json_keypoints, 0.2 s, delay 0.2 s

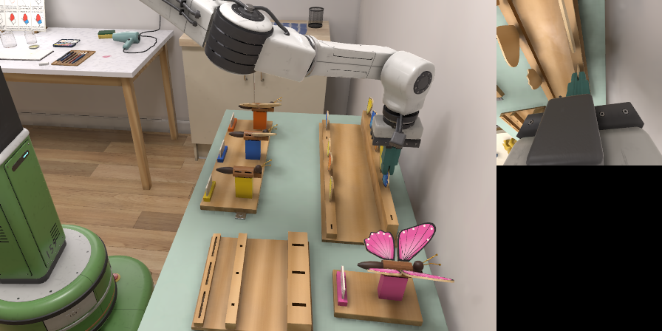R 922 -138 109, 1 6 -100, 99 -11 0, 2. Base. Camera 630 -910 638, -2 83 -56, 100 2 -2
{"arm": {"points": [920.6, -145.4, 228.3, 910.8, -136.4, 108.6, 932.4, -138.8, 108.6]}, "base": [0.0, 0.0, 0.000]}

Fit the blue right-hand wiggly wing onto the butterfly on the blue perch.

{"arm": {"points": [921.7, -134.5, 248.8, 911.9, -133.5, 128.8, 931.8, -135.7, 128.8]}}
